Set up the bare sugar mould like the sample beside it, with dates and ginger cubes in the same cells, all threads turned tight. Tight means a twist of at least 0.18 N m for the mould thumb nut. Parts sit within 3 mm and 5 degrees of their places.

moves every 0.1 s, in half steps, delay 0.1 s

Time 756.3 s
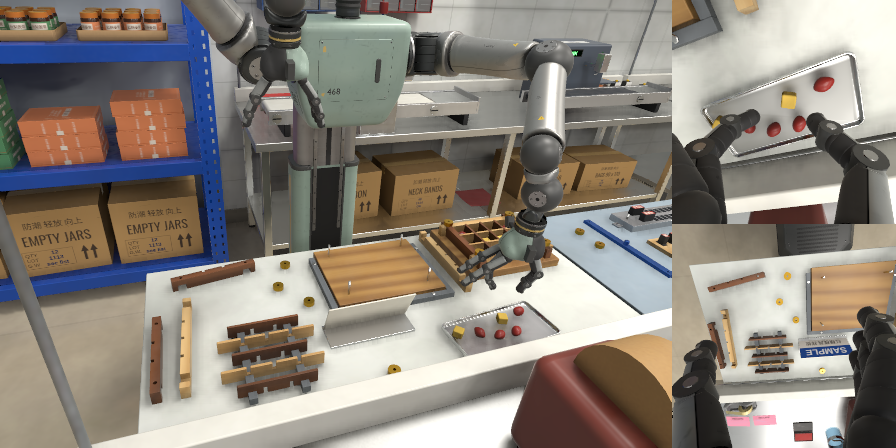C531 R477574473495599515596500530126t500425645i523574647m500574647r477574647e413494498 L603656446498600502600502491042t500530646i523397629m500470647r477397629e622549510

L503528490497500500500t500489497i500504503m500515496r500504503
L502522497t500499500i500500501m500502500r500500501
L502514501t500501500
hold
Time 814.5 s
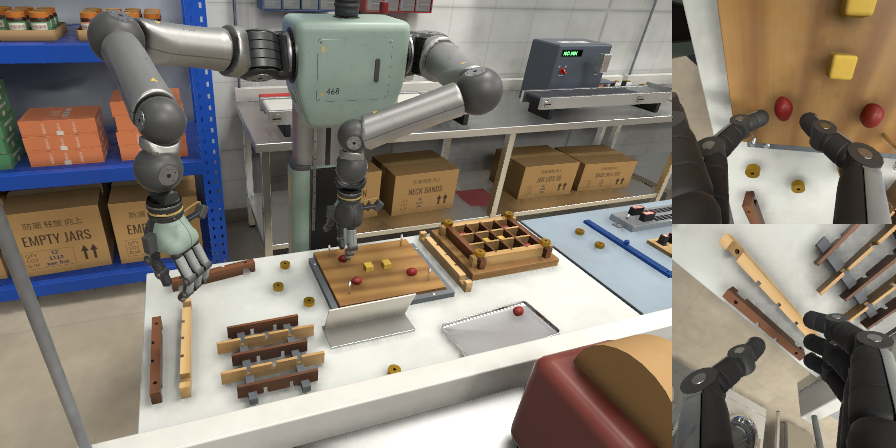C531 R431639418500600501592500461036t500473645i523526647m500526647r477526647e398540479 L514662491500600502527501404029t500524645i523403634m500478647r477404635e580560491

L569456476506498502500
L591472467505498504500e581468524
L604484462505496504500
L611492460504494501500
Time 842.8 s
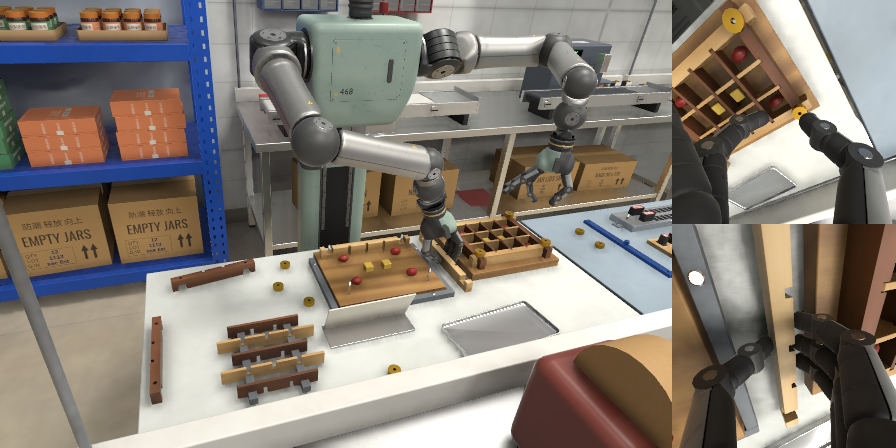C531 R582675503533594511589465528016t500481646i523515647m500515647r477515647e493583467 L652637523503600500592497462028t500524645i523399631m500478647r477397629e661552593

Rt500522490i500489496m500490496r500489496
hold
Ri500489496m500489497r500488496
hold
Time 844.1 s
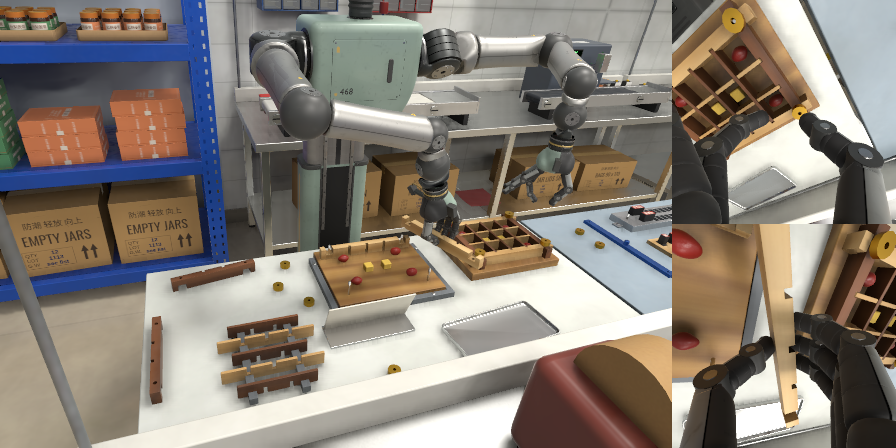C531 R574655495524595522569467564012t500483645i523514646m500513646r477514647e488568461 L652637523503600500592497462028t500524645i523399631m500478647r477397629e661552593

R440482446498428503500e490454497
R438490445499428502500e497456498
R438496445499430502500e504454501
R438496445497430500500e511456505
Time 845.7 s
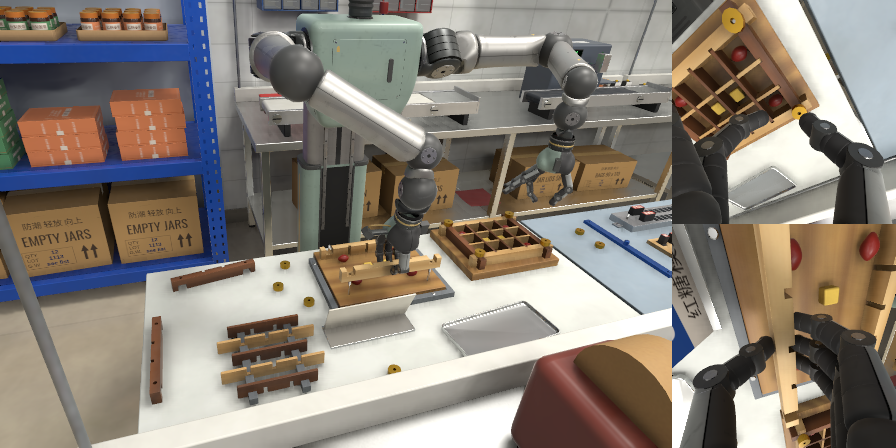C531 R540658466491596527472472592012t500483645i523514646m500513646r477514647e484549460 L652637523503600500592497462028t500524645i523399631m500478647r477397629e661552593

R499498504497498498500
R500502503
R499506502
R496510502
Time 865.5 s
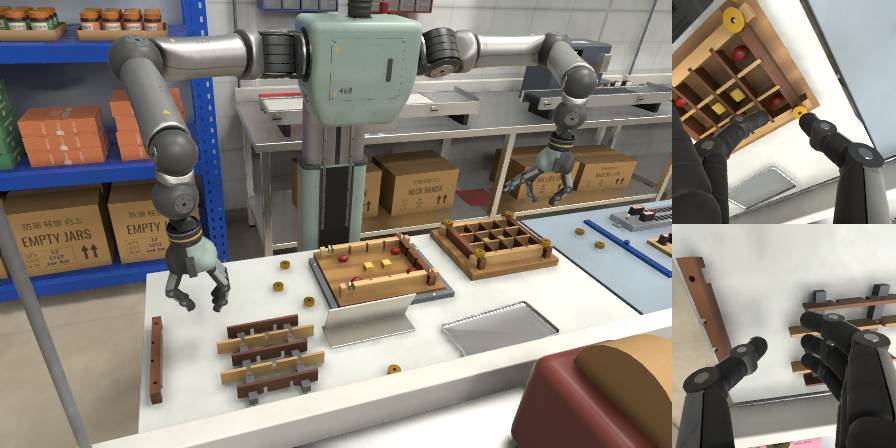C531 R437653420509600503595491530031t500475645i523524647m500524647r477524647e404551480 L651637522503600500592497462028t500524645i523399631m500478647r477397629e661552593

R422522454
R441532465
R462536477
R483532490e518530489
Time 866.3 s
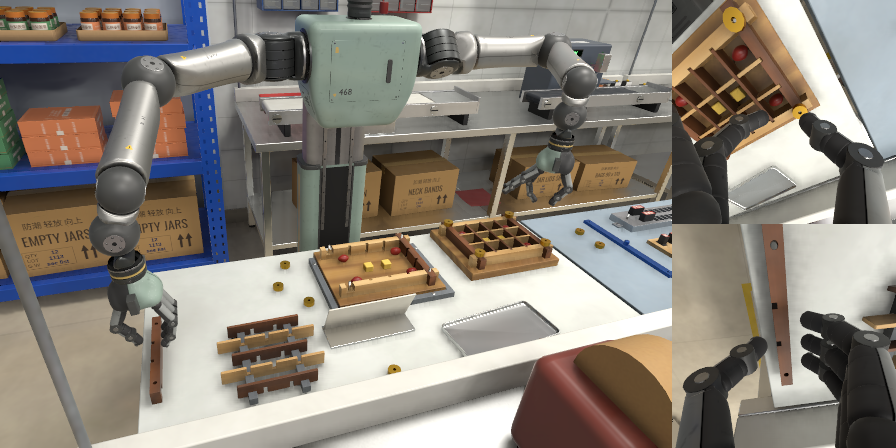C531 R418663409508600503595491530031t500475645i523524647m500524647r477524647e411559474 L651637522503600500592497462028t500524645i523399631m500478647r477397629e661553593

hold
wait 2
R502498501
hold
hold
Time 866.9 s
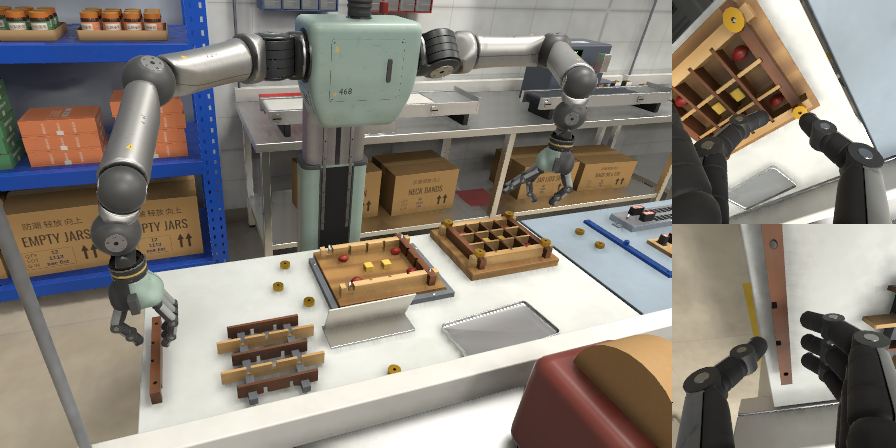C531 R418663409507600503595492530031t500475645i523524647m500524647r477524647e411558474 L651637522503600500592497462028t500524645i523399631m500478647r477397629e661553593

R500498503
hold
R500500503
R499514504
R499530504
R498540503
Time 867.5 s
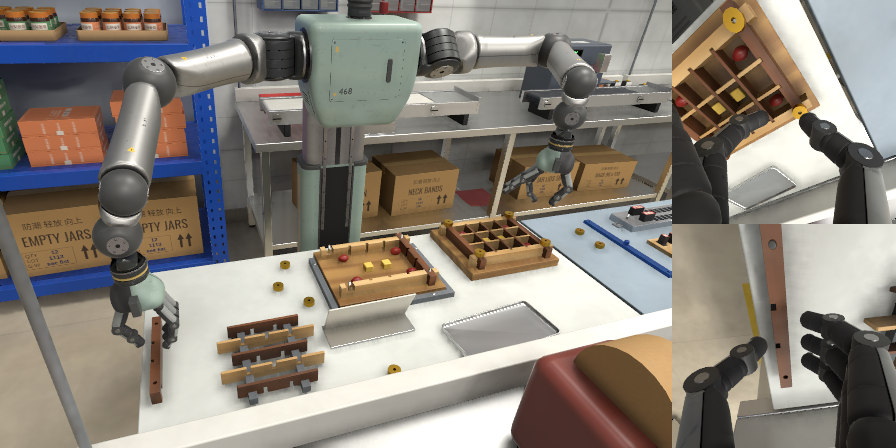C531 R418665409507600503595492530031t500475645i523524647m500524647r477524647e411559474 L651637523503600500592497462028t500524645i523399631m500478647r477397629e661553593

R499542502
R500534503
R500524503
R500512503
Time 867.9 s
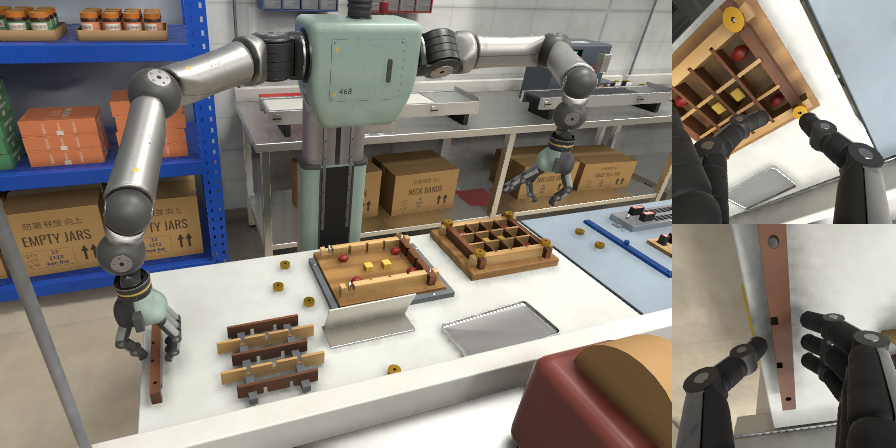C531 R418674409507600503595492530031t500475645i523524647m500524647r477524647e414564473 L651637522503600500592497462028t500524645i523399631m500478647r477397629e661553593

hold
hold
Rt500501500i500498500m500498500r500498500
R499498502t500505500i500495500m500495500r500494500
Rt500508500i500492500m500491500r500491500
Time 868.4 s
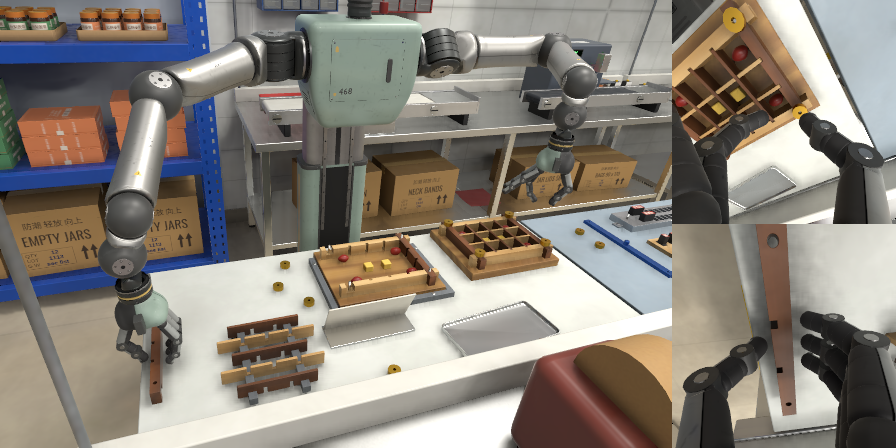C531 R418675409507600503595492530031t500475645i523524647m500524647r477524647e414565473 L651637522503600500592497462028t500524645i523399631m500478647r477397629e661553593

Rt500511500i500490500m500489500r500489500
Rt500503499i500498499m500498499r500498499
Rt500509497i500495498m500496498r500495498
Rt500516493i500492497m500493497r500492497
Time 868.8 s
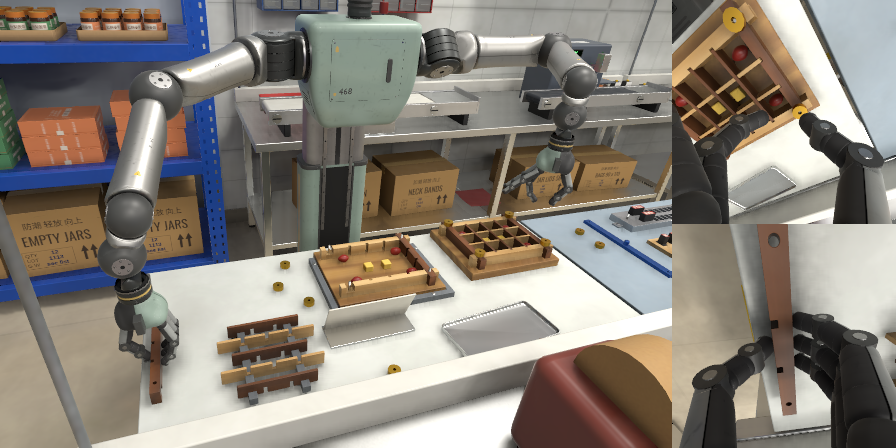C531 R418675409507600503595492530016t500482645i523516647m500515647r477515647e414565472 L651637522503600500592497462028t500524645i523399631m500478647r477397629e661553593

Rt500520491i500490496m500489496r500489496
Ri500490497
hold
Ri500490497
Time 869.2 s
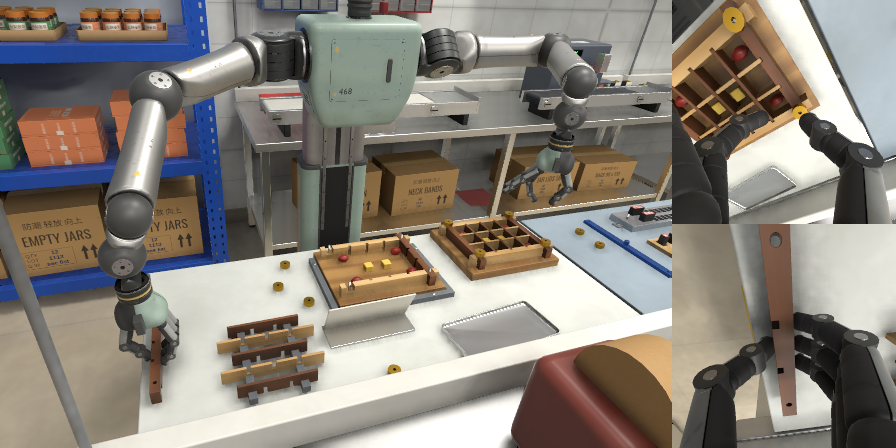C531 R418675409507600503595492530013t500484644i523515646m500515646r477514646e414565472 L651637522503600500592497462028t500524645i523399631m500478647r477397629e661553593

hold
hold
R502476504
R509454509500498500500
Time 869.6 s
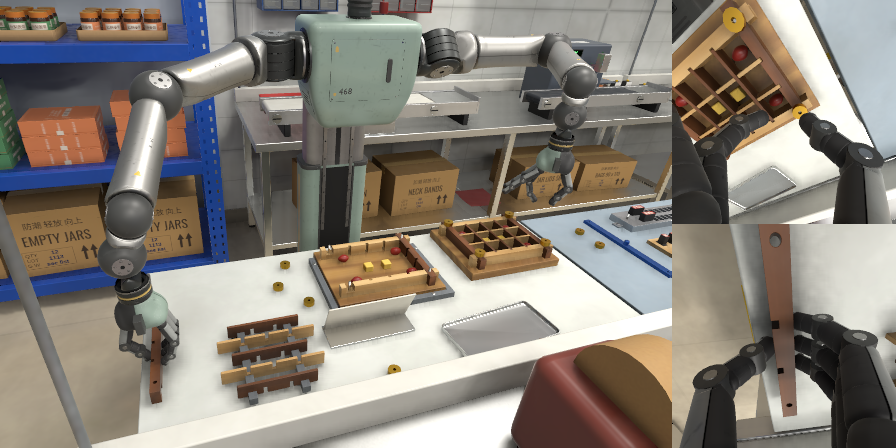C531 R418675409507600503595492530013t500484644i523515646m500515646r477514646e414565472 L651637522503600500592497462028t500524645i523399631m500478647r477397629e661553593

R527444524500488500500
R547448541500474500500
R561458549500454500500
R564472551500436500500
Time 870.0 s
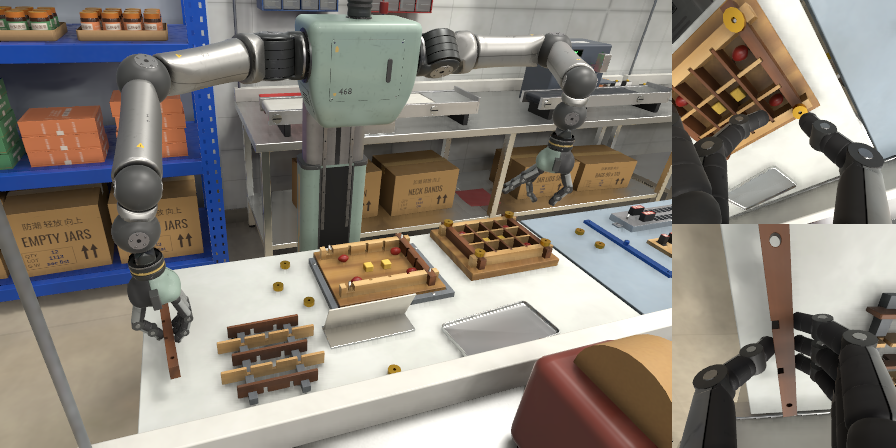C531 R426664415507600504590492543013t500484644i523515646m500515646r477514646e408558477 L651637523503600500592497462028t500524645i523399631m500478647r477397629e661553593

R565484550500428500500
R564490549500428500500
R561490549501428498500e509484494
R560492551503428500500e513482489
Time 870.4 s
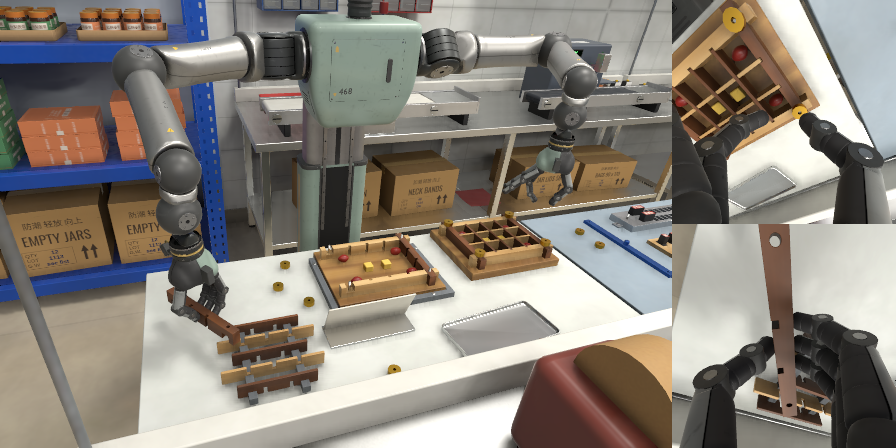C531 R440660425504600506555492583013t500484644i523515646m500515646r477514646e406555479 L651637522503600500592497462028t500524645i523399631m500478647r477397629e661553593

R561492549500428500500e517484487
R562492550500426500500
R561492549500428500500
R561492549502428501500
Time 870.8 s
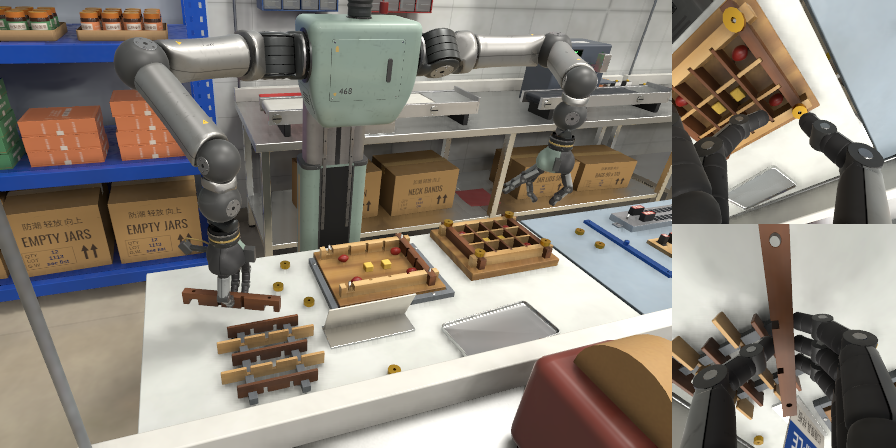C531 R453659436500600508502492600013t500484644i523515646m500515646r477514646e408551477 L651637523503600500592497462028t500524645i523399631m500478647r477397629e661553593

R561492549503428500500
R561492549501428498500e539484477
R561492549500428500500
R561492549500428500500
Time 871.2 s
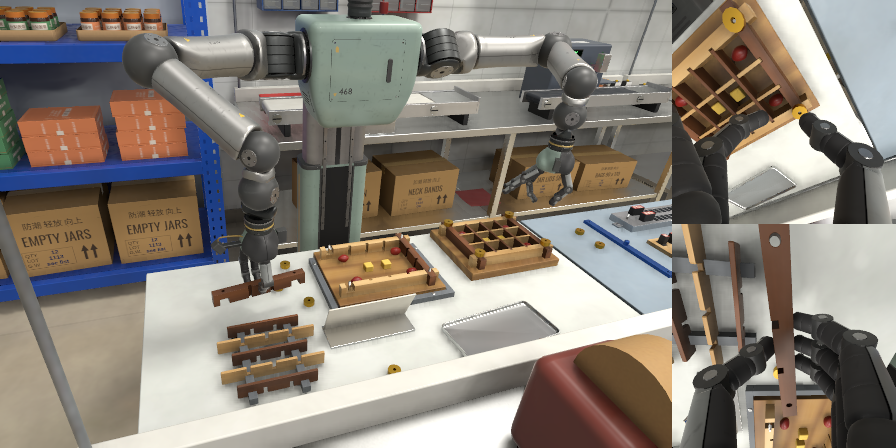C531 R467658446495600507449491586013t500484644i523515646m500515646r477514646e414548473 L651637522503600500592497462028t500524645i523399631m500478647r477397629e661553593

R559494548500428500500
R560494551500428500500
R560492551500428500500
R560492551502428501500e563484474
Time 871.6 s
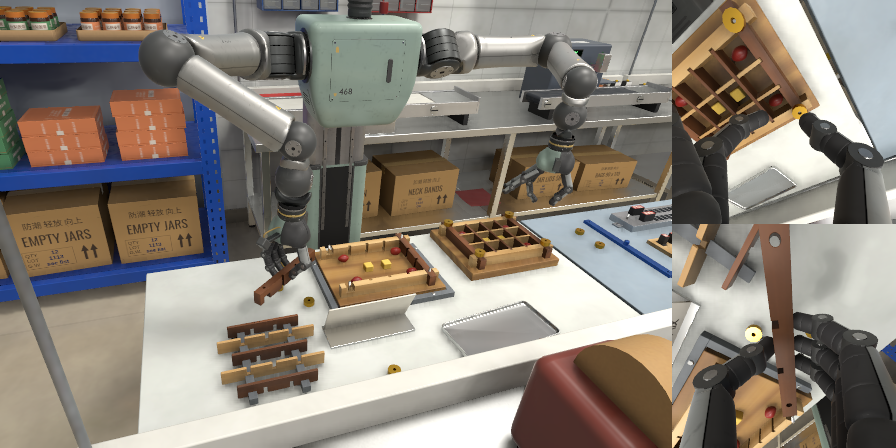C531 R481656456492600504411491546013t500484644i523515646m500515646r477514646e424546467 L651637522503600500592497462028t500524645i523399631m500478647r477397629e661553593

R561494549502428501500e575484475
R561494549500428500500
R564496554500436500500
R571498559500444500500
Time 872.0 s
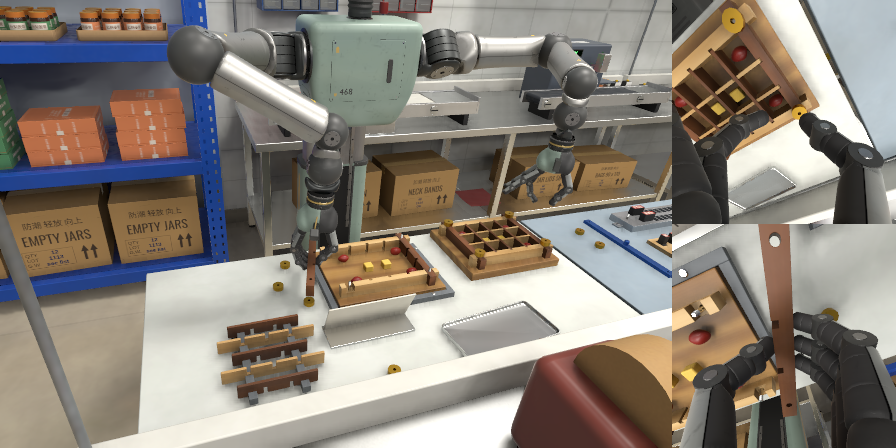C531 R495655467490600499401490493013t500484644i523515646m500515646r477514646e439543462 L652637523503600500592497462028t500524645i523399631m500478647r477397629e661553593

R566504555500464500500
R555510547500482500500
R533518529
R515522513
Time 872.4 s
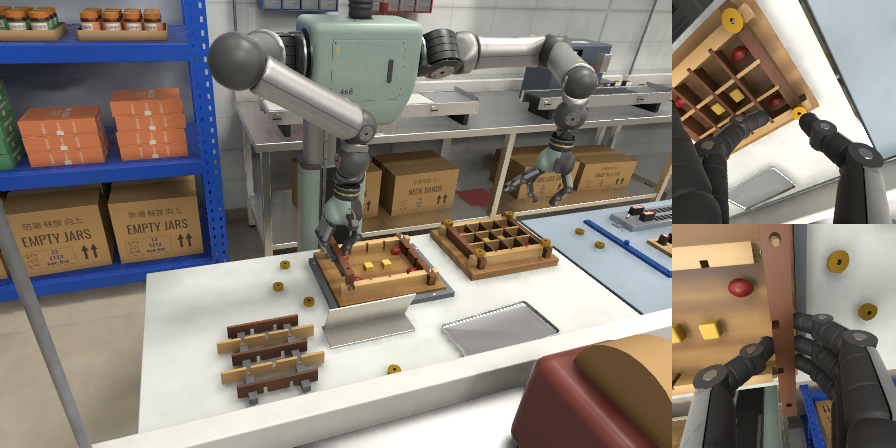C531 R509657478490599497405489469013t500484644i523515646m500515646r477514646e457544458 L652637523503600500592497462028t500524645i523399631m500478647r477397629e661553593

R502516504
hold
hold
hold
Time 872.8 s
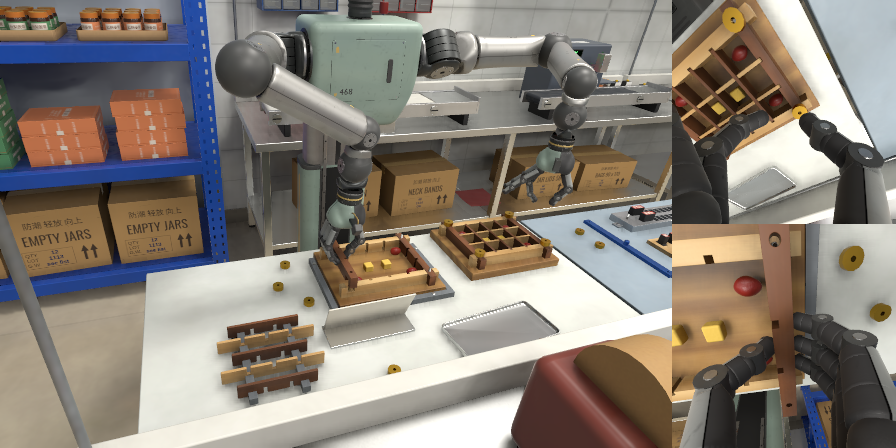C531 R510660478490599497405490470013t500484644i523515646m500515646r477514646e460547458 L651637522503600500592497462028t500524645i523399631m500478647r477397629e661553593

hold
R499498502
hold
R496498502
hold
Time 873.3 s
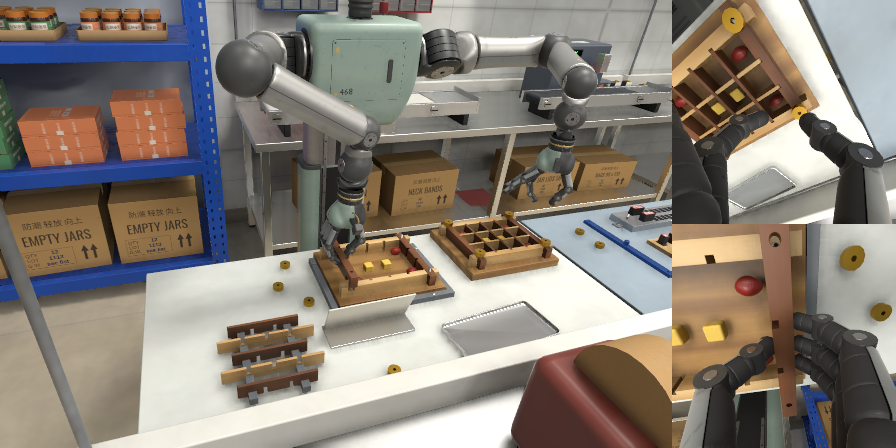C531 R510660478490599497405490470013t500484644i523515646m500515646r477514646e460547458 L652637523503600500592497462028t500524645i523399631m500478647r477397629e661553593

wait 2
R496500502
R496500502500500497500
R494502501e499498502
R494506501i500489496m500491497r500489496
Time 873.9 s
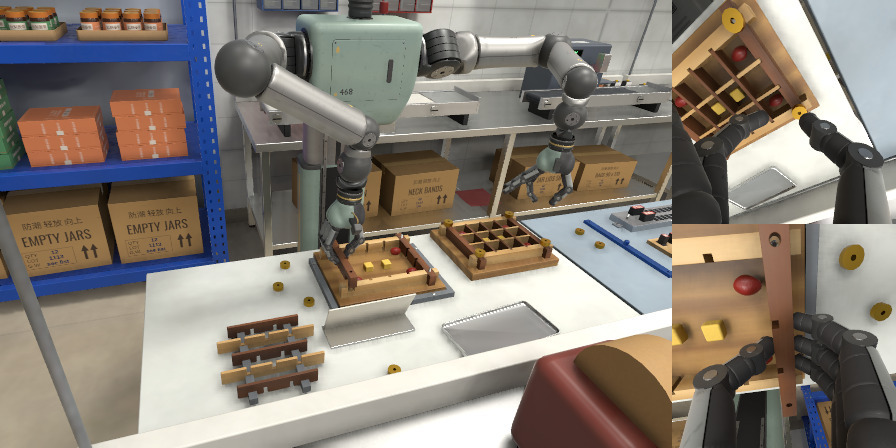C531 R510660478491600497405490470013t500484644i523515646m500515646r477514646e460547458 L652637523503600500592497462028t500524645i523399631m500478647r477397629e661553593

R497508500
R499510502
R499510502
R499508502
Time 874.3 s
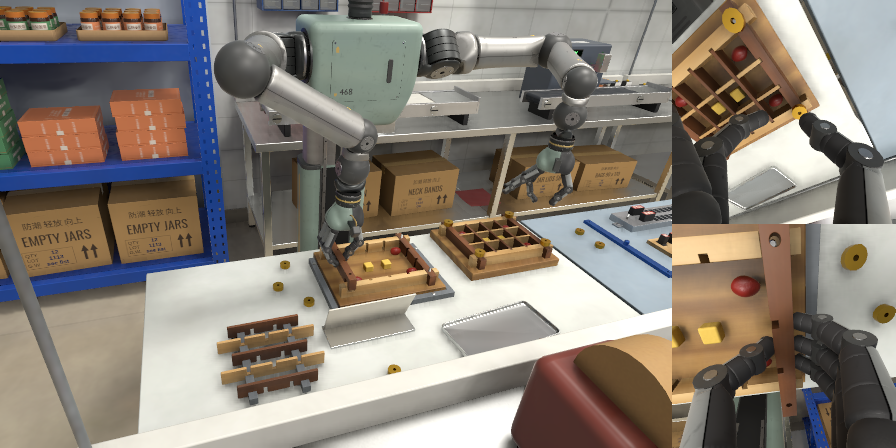C531 R509662478491600497405491470013t500484644i523515646m500515646r477514646e460548458 L652637523503600500592497462028t500524645i523399631m500478647r477397629e661553593

R496510502
R496510502
R497508500
R499508502
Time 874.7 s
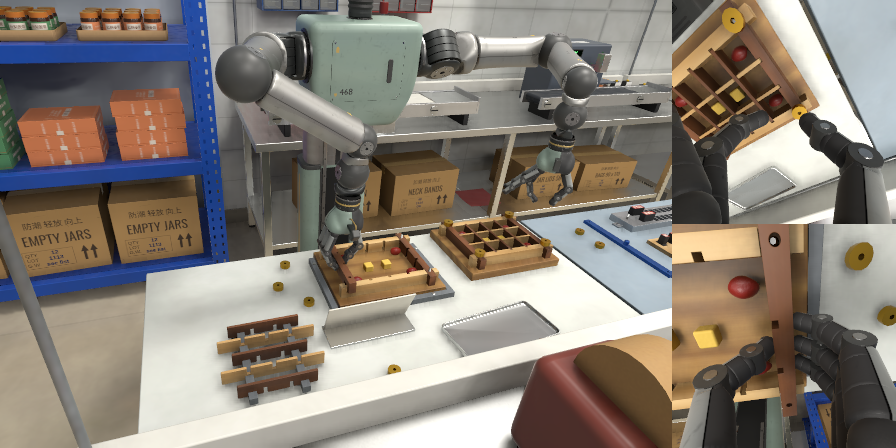C531 R509664479491600497405491470013t500484644i523514646m500515646r477514646e460550458 L652637523503600500592497462028t500524645i523399631m500478647r477397629e661553593

R499506502
R498502499
R498500499
R496500505
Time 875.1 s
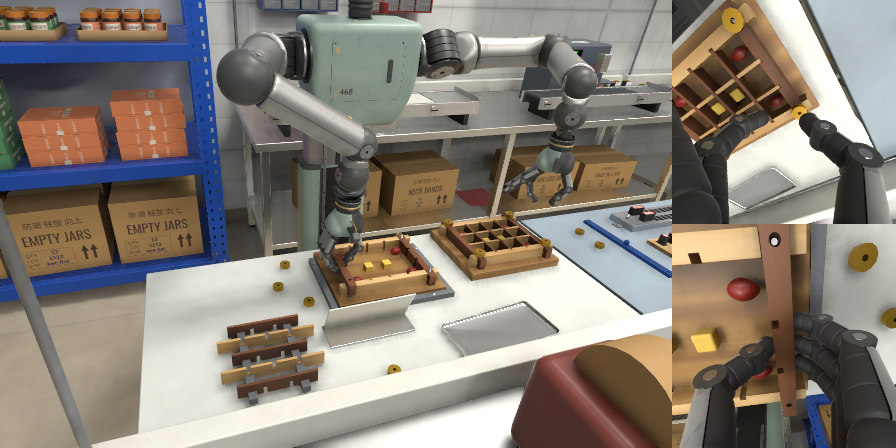C531 R509666478491600497405491470013t500484644i523514646m500515646r477514646e461551457 L652637523503600500592497462028t500524645i523399631m500478647r477397629e661553593

R496502505
R496506502
R498510499
R498510499
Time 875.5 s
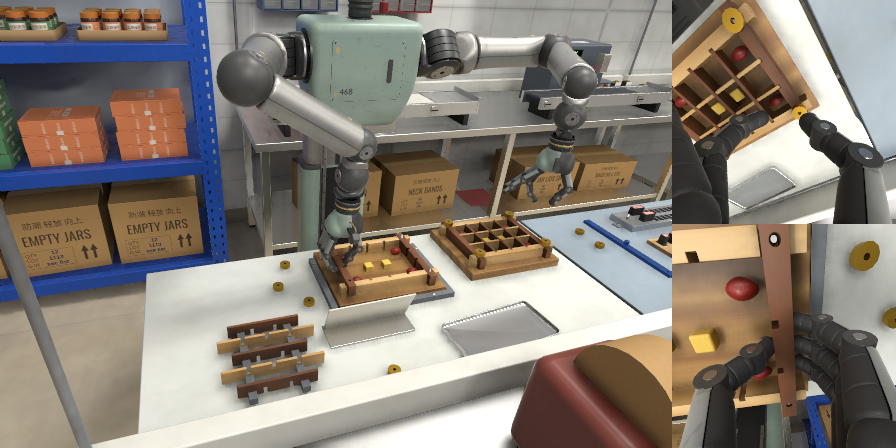C531 R509666479491600497405491470013t500484644i523514646m500515646r477514646e461551457 L652637523503600500592497462028t500524645i523399631m500478647r477397629e661553593

R497508500
R499506502
R499506502
hold
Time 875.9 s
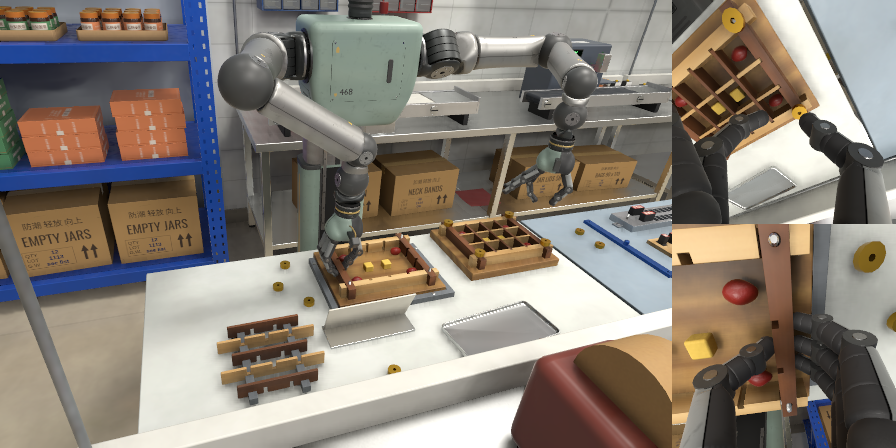C531 R509669478491600497405491470013t500484644i523514646m500515646r477514646e461553457 L652637523503600500592497462028t500524645i523399631m500478647r477397629e661553593

hold
Rt500513494i500492497m500493498r500492497
Rt500505498i500497499m500498499r500497499
Rt500499500i500501500m500501500r500501500
hold
Rt500499500i500501500m500501500r500501500
Ri500501500m500501500r500501500
Rt500497500i500503500m500503500r500503500
Rt500497500
hold
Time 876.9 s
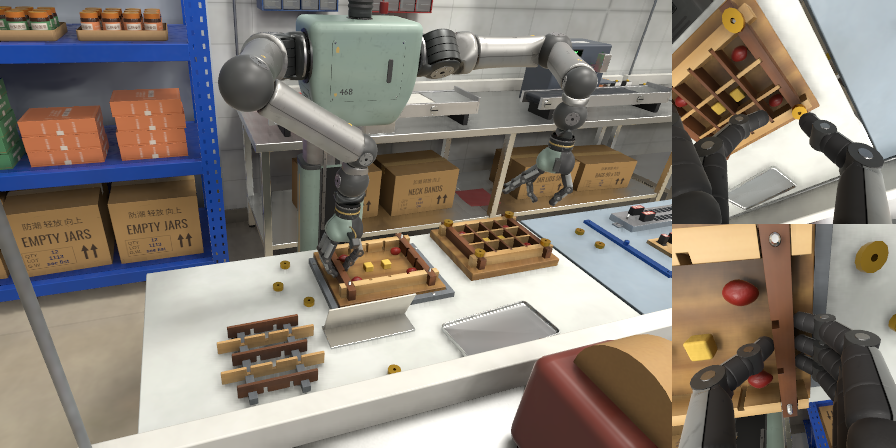C531 R509669478491600497405491470018t500481644i523517646m500517646r477517646e461553457 L652637523503600500592497462028t500524645i523399631m500478647r477397629e661553593

Rt500498500i500502500m500502500r500502500
R497494500r500502500
R497476500
R498456503t500499500i500501500m500501500
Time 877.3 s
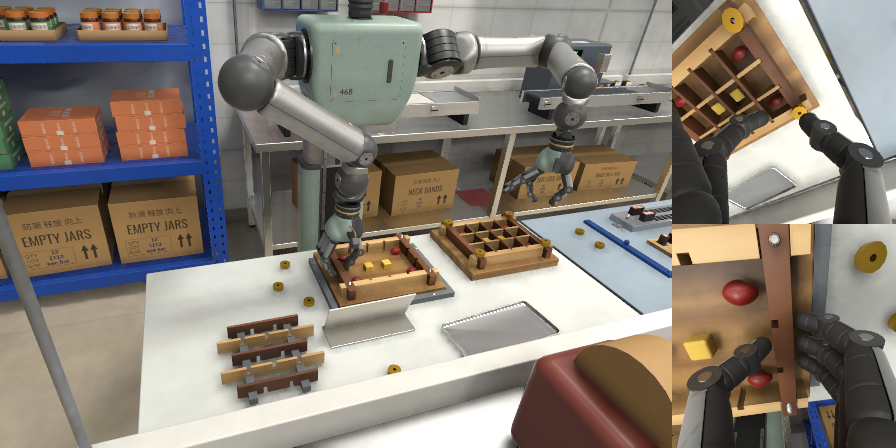C531 R509668478491600497405491470023t500479644i523520646m500520646r477520646e461553457 L652637523503600500592497462028t500524645i523399631m500478647r477397629e661553593

R498438503r500501500
R497430500
R498438499
R499454502e495462506
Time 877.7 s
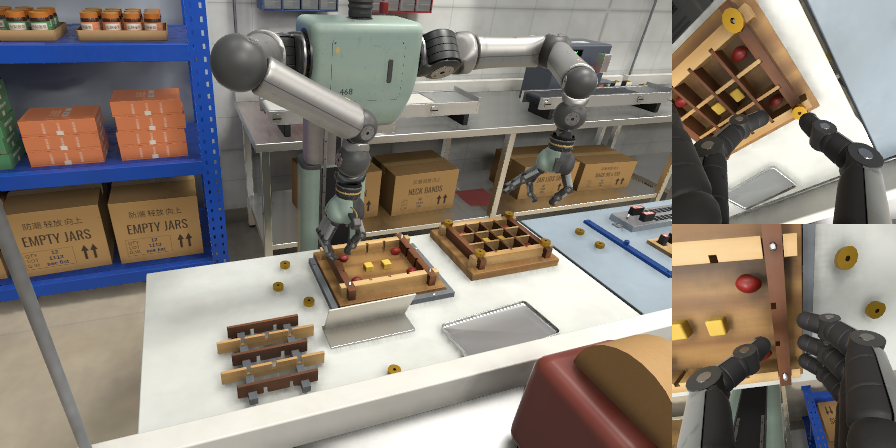C531 R509655478492600496405491470025t500478644i523521646m500521646r477521646e458545458 L652637523503600500592497462028t500524645i523399631m500478647r477397629e661553593

R497474500
hold
hold
hold
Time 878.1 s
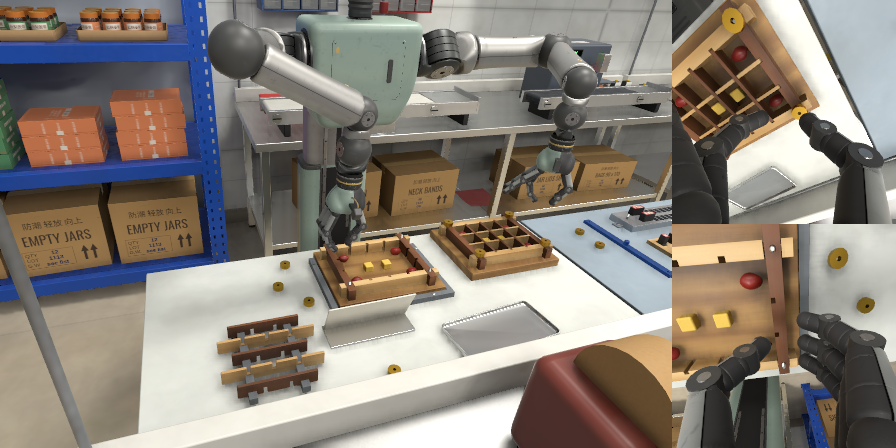C531 R509650478491600497405491470025t500478644i523521646m500521646r477521646e457539459 L652637523503600500592497462028t500524645i523399631m500478647r477397629e661553593

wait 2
Rt500497502i500505502m500503501r500504501
R499498502t500484505i500519503m500516504r500519503
Rt500469505i500552499m500534504r500546502
Rt500457501i500563491m500542500r500568488
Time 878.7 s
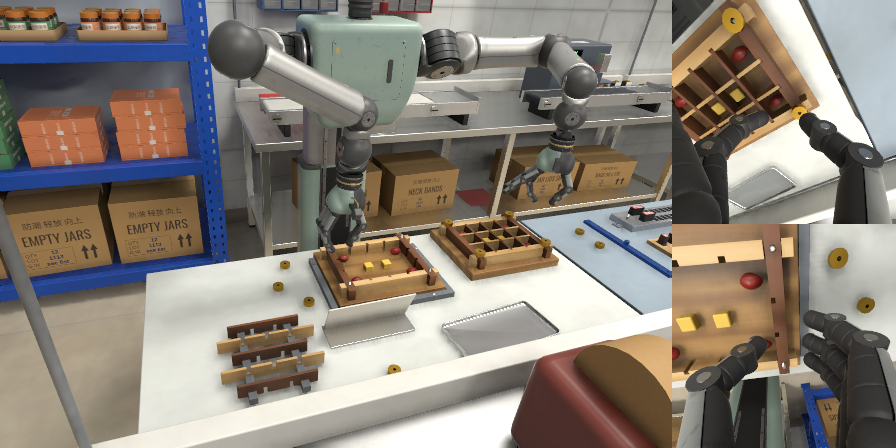C531 R510650478491600497405491470042t500470647i523532649m500530649r477532649e457539459 L652637523503600500592497462028t500524645i523399631m500478647r477397629e661553593

Rt500460497i500555484m500538496r500555484
Rt500474496i500535482r500530486
Rt500485495r500513491
Rt500493497i500508493r500510492
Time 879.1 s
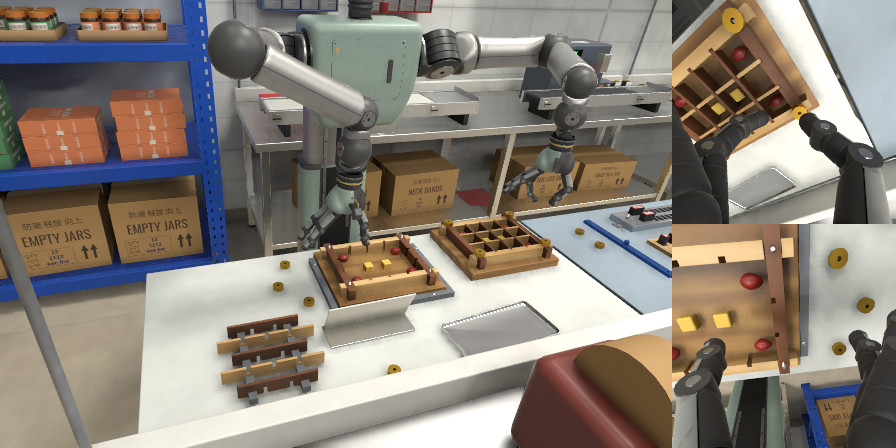C531 R510650478491600497405491470124t500430647i523597634m500572647r477593637e457539459 L652637523503600500592497462028t500524645i523399631m500478647r477397629e661553593

Ri500504496r500508494
R494500498t500501499m500497500r500506495
R490500490500502500500t500503501i500503497m500494502r500502498
R486500482t500509503i500501499m500485504r500496503
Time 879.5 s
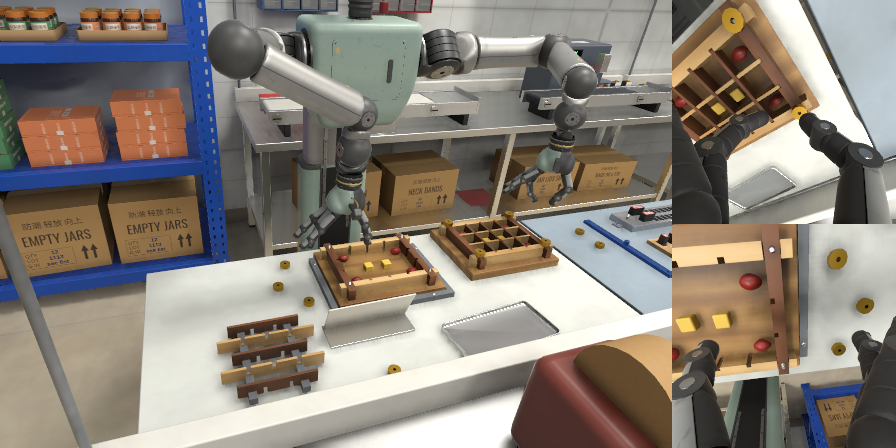C531 R509650478491600497405491470126t500427645i523598633m500572647r477602630e457539459 L652637523503600500592497462028t500524645i523399631m500478647r477397629e661553593

R484500481500502500500t500502500i500504496m500499500r500501500
R482502480500508500500t500502499m500500498
R480502473498518499500t500501498m500502497
R478502469498524499500t500504499m500496499
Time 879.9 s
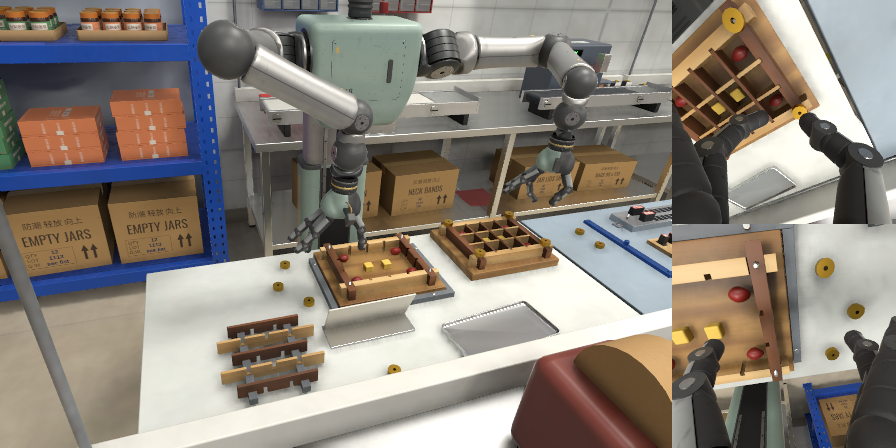C531 R506651473491600497404491475117t500431646i523598633m500566648r477602629e453540459 L652637523503600500592497462028t500524645i523399631m500478647r477397629e661553593

R476500468500524500500t500507499
R475502467501528498500t500510500m500494500
R472502460501536498500t500509500m500492500
R469502458500542500500t500508500m500490500
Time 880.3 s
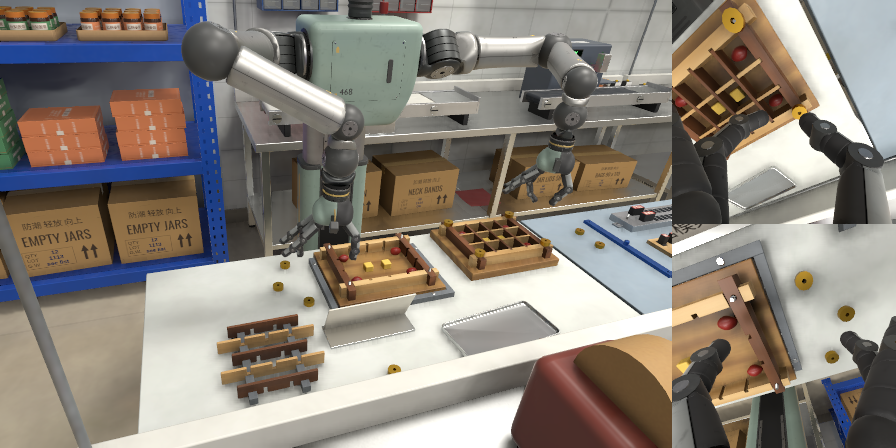C531 R501651465492600499400492496103t500439645i523598633m500561647r477603629e446541460 L652637523503600500592497462028t500524645i523399631m500478647r477397629e661553593

R467502456500544500500t500506500m500496500
R469504455500546500500t500506500m500495500
R467504454500546500500t500506500m500496500
R467504454498546499500t500507500m500492500e478504506
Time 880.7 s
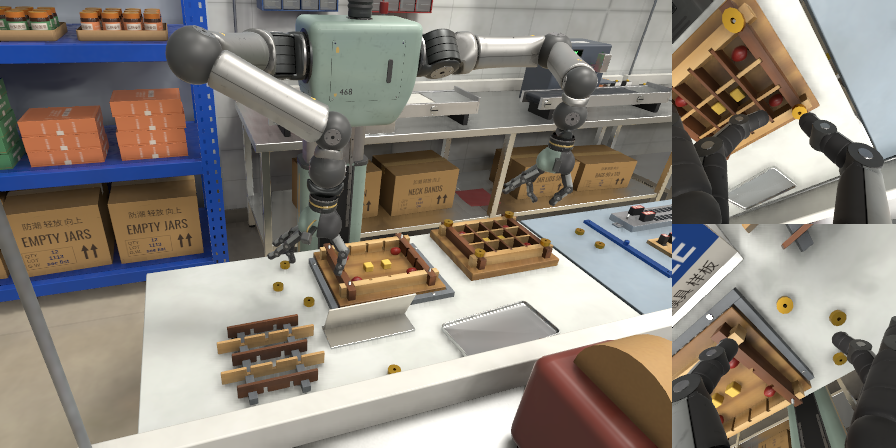C531 R494652455491600503405491529089t500446645i523598633m500553647r477603629e438543462 L652637523503600500592497462028t500524645i523399631m500478647r477397629e661553593

R465502453498548499500t500508500m500491500
R467502454500546500500t500507500m500489500
R469504455500546500500t500507500m500495500
R468504452498546499500t500506500m500495500
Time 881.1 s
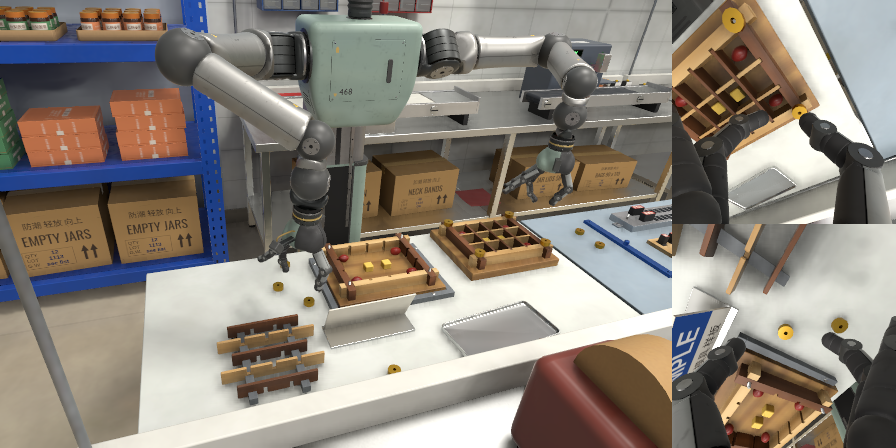C531 R487653445493600505421491561071t500454645i523598633m500543647r477603629e433544464 L651637523503600500592497462028t500524645i523399631m500478647r477397629e661553593

R467502454498546499500t500506500m500495500
R467504456500544500500t500507500m500492500
R471506462500538500500t500509500m500495500
R474506461500534500500t500510500m500494500
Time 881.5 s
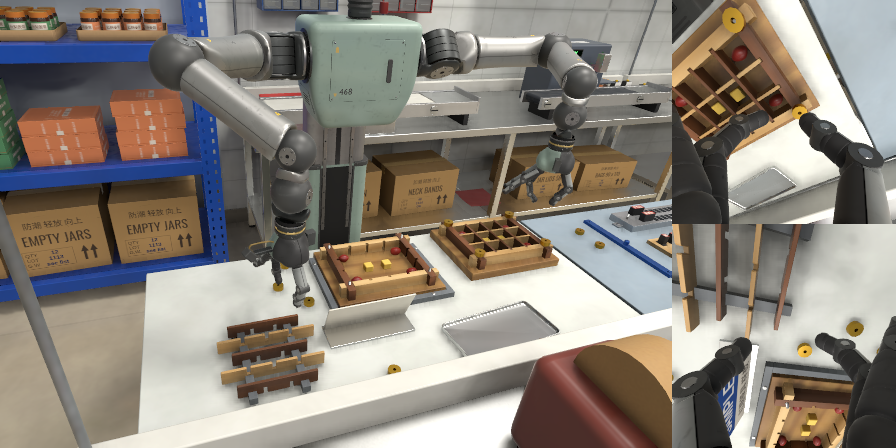C531 R480655435495600507446491584058t500461645i523598633m500536647r477603629e429547465 L651637523503600500592497462028t500524645i523399631m500478647r477397629e661553593

R474506461498534499500t500510500m500495500
R476508465498528499500t500511500m500492500
R478510472500516500500t500506500m500494500
R482510477500508500500t500506500m500493500
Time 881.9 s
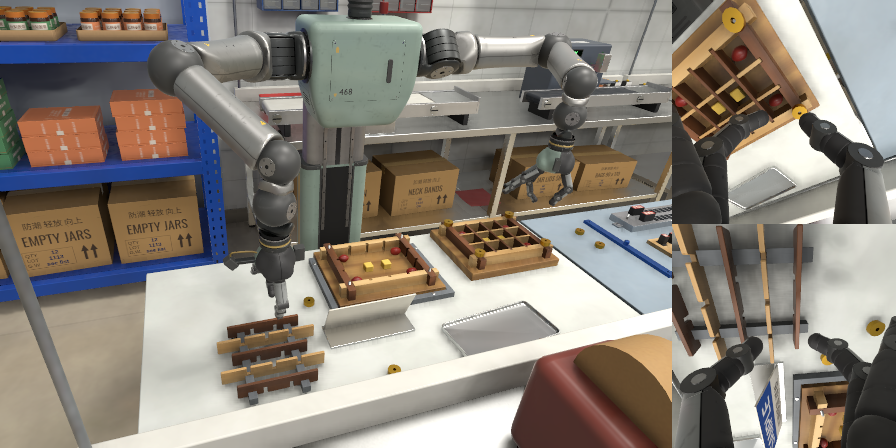C531 R475656427497600508467492594040t500472646i523598633m500530647r477603629e428550465 L651637523503600500592497462028t500524645i523399631m500478647r477397629e661553593

R484510478500506500500t500506500m500494500
R487510483t500507500m500494500
R493512493m500494500
R497512498m500494500
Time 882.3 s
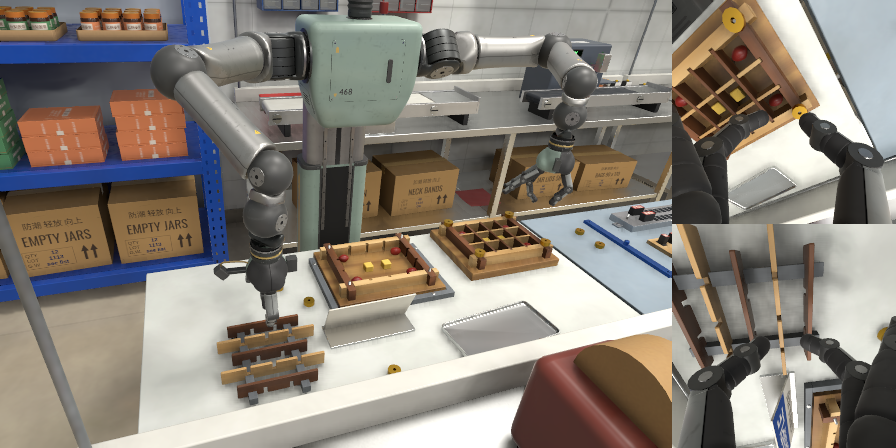C531 R472659422498600509470491595027t500478646i523598633m500523647r477603629e429551464 L651637522503600500592497462028t500524645i523399631m500478647r477397629e661553593

R496512499t500506498i500504496m500492498r500499501
R496508499t500501500i500505496m500498500r500500499
Rr500500499
R499500502t500499500i500503498r500501499
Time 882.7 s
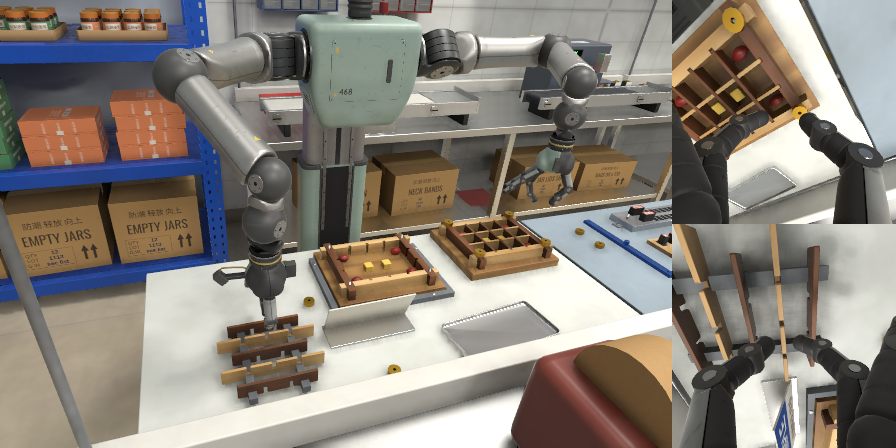C531 R472661422497600508470491595017t500482645i523599633m500517646r477602630e430553464 L651637523503600500592497462028t500524645i523399631m500478647r477397629e661553593

Ri500503497
hold
R498506503498502499500
R496520502e507504497
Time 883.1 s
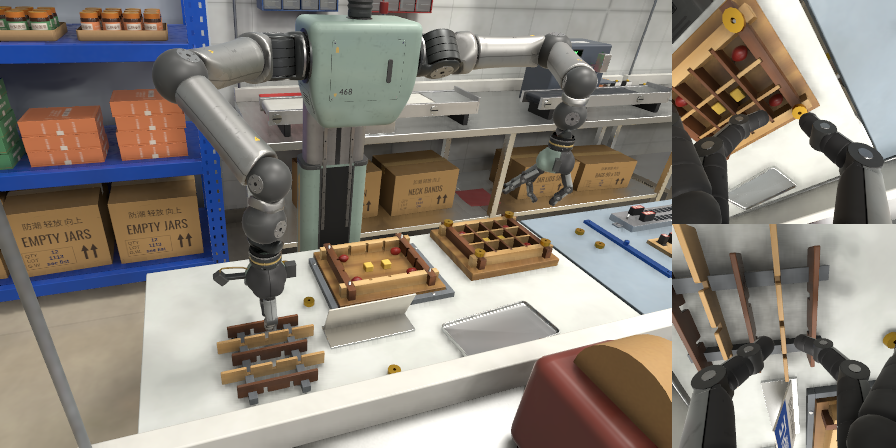C531 R472662422498600508470491595019t500481645i523602630m500518647r477603628e430553464 L651637523503600500592497462028t500524645i523399631m500478647r477397629e661553593

R494534501e512512494
R496540502
R496540502
R499530502
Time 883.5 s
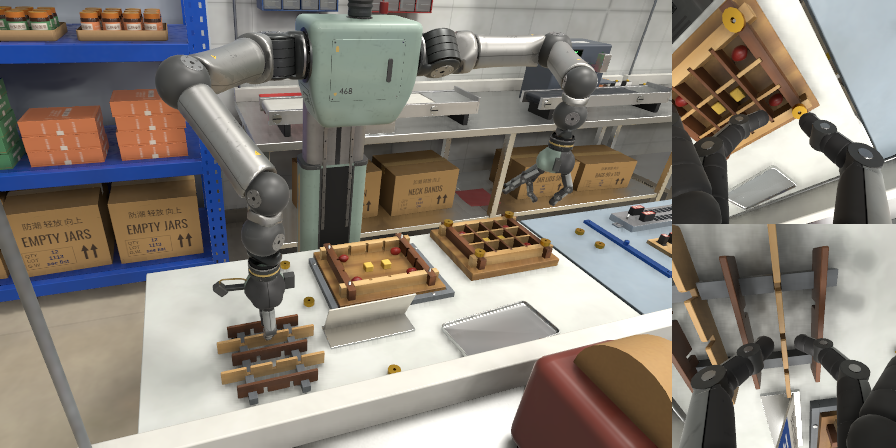C531 R471670422498600508471492595019t500481645i523603629m500518647r477603629e431556463 L651637522503600500592497462028t500524645i523399631m500478647r477397629e661553593

R499518502
R499506502
hold
Rt500502500m500498500
Rt500505500m500495500
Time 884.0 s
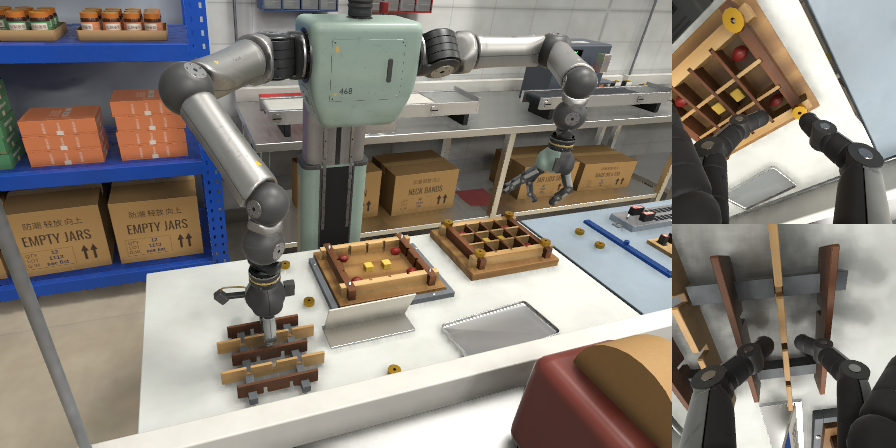C531 R471673422498600508471492595019t500481645i523603629m500518647r477603629e432558463 L651637523503600500592497462028t500524645i523399631m500478647r477397629e661553593

Rm500494500
Rt500505500m500494500
Rt500505500m500494500
Rt500505500m500494500
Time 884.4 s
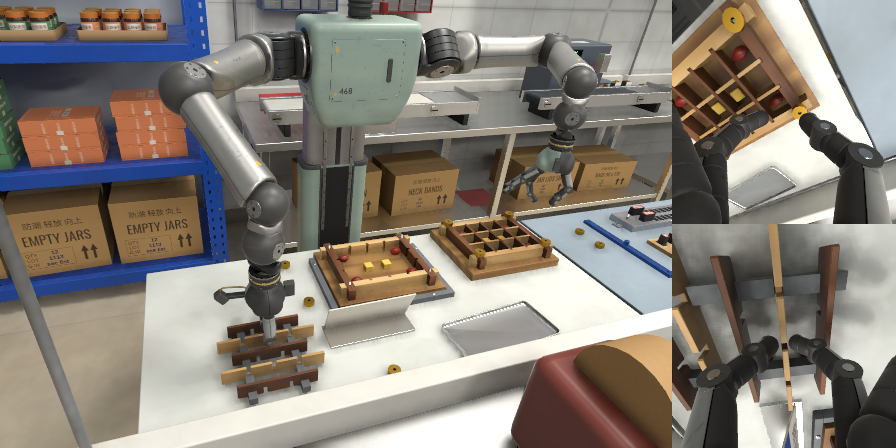C531 R471673422498600508471492595008t500486645i523603629m500511647r477603629e432558463 L651637522503600500592497462028t500524645i523399631m500478647r477397629e661553593

Rt500505500m500494500
Rt500501500m500498499
Rt500504498i500498502m500491496r500498502
Rt500509496i500494505m500484492r500494505
